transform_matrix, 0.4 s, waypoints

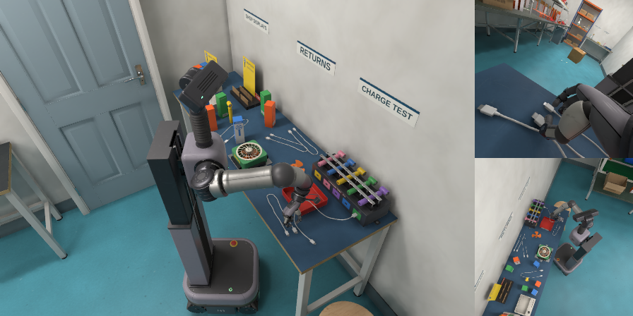R 403 -116 40, 17 -32 -93, -88 -47 0, 11, tips 14 23 90, 15 56 92, 5 36 63, -8 34 55. Base. Camera 303 -959 1260, -10 72 -69, 99 5 -9
matrix: 0.434 -0.885 0.170 0.403 -0.824 -0.466 -0.322 -0.116 0.364 0.000 -0.931 0.040; gripper: 0.011; thumb: 0.014 0.023 0.090; index: 0.015 0.056 0.092; middle: 0.005 0.036 0.063; ring: -0.008 0.034 0.055
base: 0.000 0.000 0.000

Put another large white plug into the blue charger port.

matrix: 0.383 -0.911 0.150 0.398 -0.849 -0.412 -0.331 -0.095 0.364 -0.001 -0.932 0.032; gripper: 0.010; ring: -0.008 0.034 0.056
